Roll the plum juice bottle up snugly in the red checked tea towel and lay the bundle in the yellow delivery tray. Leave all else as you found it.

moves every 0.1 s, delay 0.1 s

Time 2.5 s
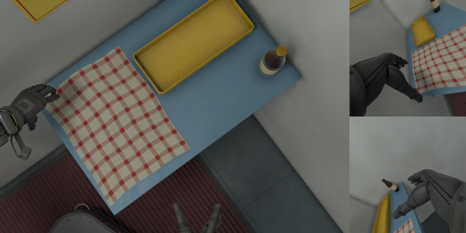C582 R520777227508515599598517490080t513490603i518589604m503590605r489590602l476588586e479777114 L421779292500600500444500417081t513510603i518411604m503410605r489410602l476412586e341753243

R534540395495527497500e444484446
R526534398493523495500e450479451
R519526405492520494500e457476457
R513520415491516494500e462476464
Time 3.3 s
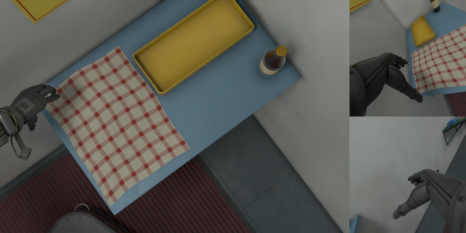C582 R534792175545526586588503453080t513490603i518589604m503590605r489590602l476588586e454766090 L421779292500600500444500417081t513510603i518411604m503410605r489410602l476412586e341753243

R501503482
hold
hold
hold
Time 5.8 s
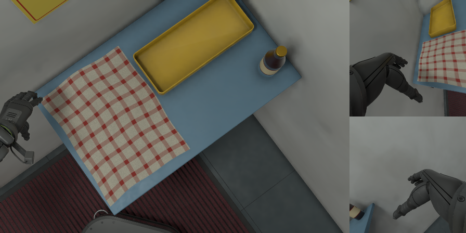C582 R566793219510527596599500489080t513490603i518589604m503590605r489590602l476588586e527763114 L414778287500600500482500402081t513510603i518411604m503410605r489410602l476412586e361753208

B536437585
B536438585
B534440583
B533442579
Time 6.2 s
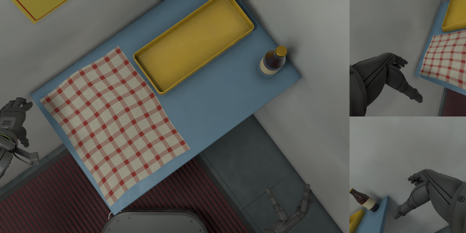C582 R575793254487527595599501514080t513490603i518589604m503590605r489590602l476588586e562763143 L411779283500600500506500400081t513510603i518411604m503410605r489410602l476412586e378753194

B531445574
B529449569
B525453562
B522459555
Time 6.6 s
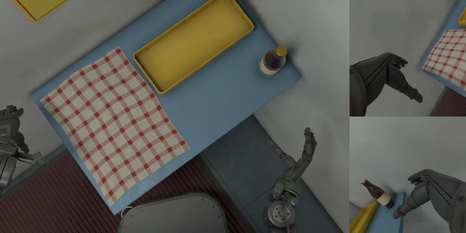C582 R575793285467527590594501534080t513490603i518589604m503590605r489590602l476588586e585763172 L409779279500600500527500404081t513510603i518411604m503410605r489410602l476412586e395753185

B518465546
L499501498 B514472537
B510479527
B507487517
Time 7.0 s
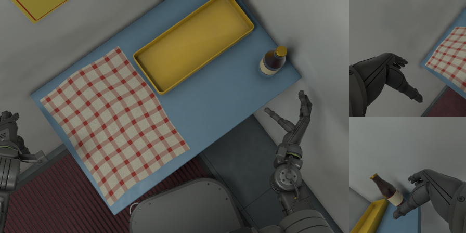C582 R573793302457528586589501545080t513490603i518589604m503590605r489590602l476588586e594763187 L408779277500600500538500407081t513510603i518411604m503410605r489410602l476412586e403753182

B503495508
hold
hold
hold
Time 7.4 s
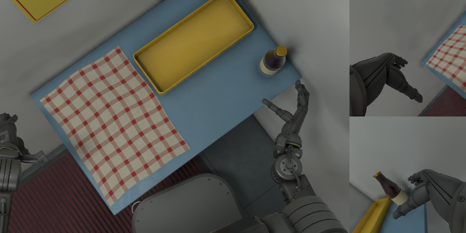C582 R571793307454527585588501548080t513490603i518589604m503590605r489590602l476588586e596763192 L407779276500600500541500409081t513510603i518411604m503410605r489410602l476412586e406753182

hold
hold
hold
hold
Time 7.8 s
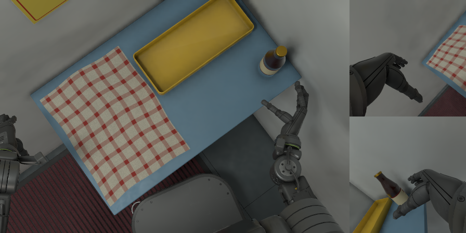C582 R571793307454527585588500547080t513490603i518589604m503590605r489590602l476588586e596763192 L407779276500600500541500409081t513510603i518411604m503410605r489410602l476412586e406753182

hold
R502504506t500502501i500498501m500497500r500497500l500498501
R504507514500501500500t500505501i500495501m500495500r500495500l500497502
R507511527t500504501m500495500r500495500
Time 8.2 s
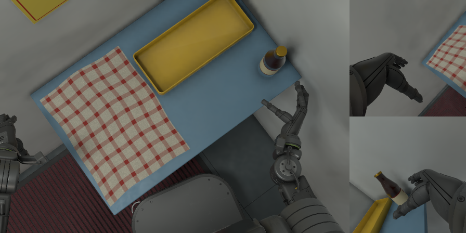C582 R571793307454527585588500547080t513490603i518589604m503589605r489589602l476587586e596763193 L407779276500600500541500409081t513510603i518411604m503410605r489410602l476412586e406753182

R507513535500502499500t500505500i500495500m500495500r500495500e491519527
R504514538t500502500i500498500m500499500r500496500l500497502e488521530
R498514537t500512502i500495501m500497500l500496502e487520531
R492513534t500502500i500498500l500499501e491516532
